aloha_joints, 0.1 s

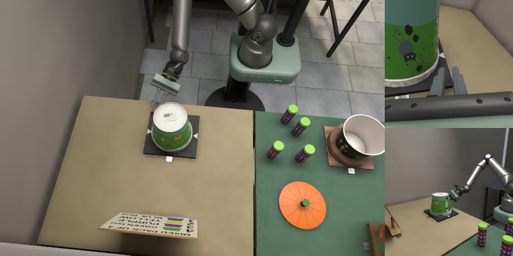R joints -64 -51 -121 133 -26 -28 124, 376 -415 57, 83 -36 -43, -23 -91 34, 13. Torso joints 452. Base. Camera 925 -237 1011, -44 -2 -90, -8 100 2
[-1.124, -0.890, -2.118, 2.313, -0.457, -0.483, 2.159, 0.12, 0.452, 0.000, 0.000, 0.000]

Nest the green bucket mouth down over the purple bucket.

[-1.019, -0.820, -2.004, 2.341, -0.450, -0.412, 2.244, 0.12, 0.452, 0.000, 0.000, 0.000]
